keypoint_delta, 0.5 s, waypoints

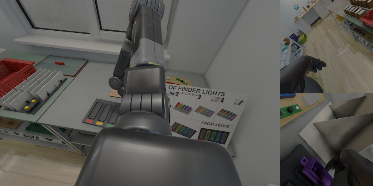R -4 551 332, -8 93 -36, 98 0 -21, 18, tips 15 24 124, 15 69 125, 6 45 63, -10 43 56, -22 42 51. L -522 77 -143, 0 100 0, 99 0 -15, 96, tips 15 12 123, 21 -106 124, 4 -106 125, -13 -107 122, -28 -104 102. Base. Head -81 47. Camera 601, 3 74 68, 100 -4 0

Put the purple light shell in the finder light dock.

R498511502515500497484500503t501515496i502486496m500500500r500500500l500500500 L500500501 B500500500
